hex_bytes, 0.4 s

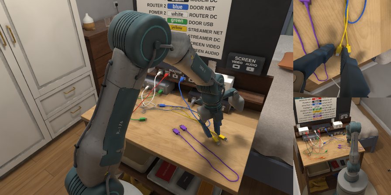R 268 598 602, 23 97 1, 95 -22 23, 23. Base. Camera 645, -3 56 83, 100 5 0

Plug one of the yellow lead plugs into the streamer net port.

7E680482B7F57EE80BBD5800800800
